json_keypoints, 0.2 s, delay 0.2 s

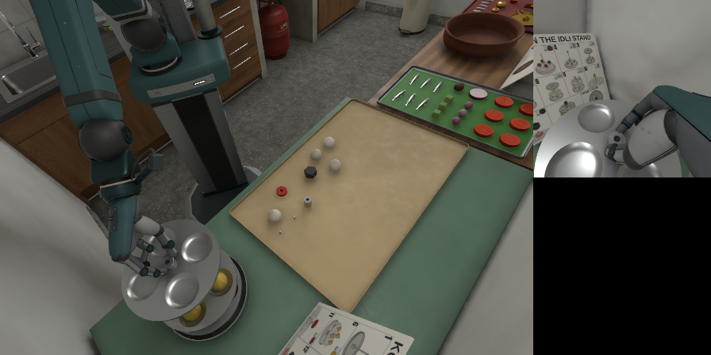R 699 -3 244, 27 39 -88, 82 -58 -1, 8, tips 15 32 124, 15 65 125, 7 45 63. Camera 931 201 705, -61 3 -79, 23 96 -14
{"arm": {"points": [666.7, -48.8, 349.6, 687.4, 5.6, 243.6, 710.2, -10.6, 243.5], "thumb": [15.4, 31.9, 124.3], "index": [15.2, 65.2, 125.1], "middle": [6.5, 44.6, 62.5]}}

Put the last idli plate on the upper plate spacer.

{"arm": {"points": [665.9, -47.6, 318.0, 689.9, 4.3, 212.0, 706.2, -7.3, 211.9], "thumb": [16.5, 41.0, 122.0], "index": [16.6, 56.1, 122.3], "middle": [6.5, 44.6, 62.4]}}
